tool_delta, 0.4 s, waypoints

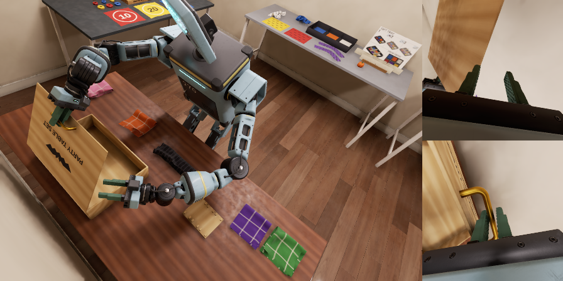R -419 661 543, -45 72 -53, -45 -70 -56, 15. L -228 769 363, -99 -10 -3, 5 -21 -98, 46. Base. Camera 1005, 15 76 63, 98 -19 0

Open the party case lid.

R500500500500500500499 L499494508 B500500500
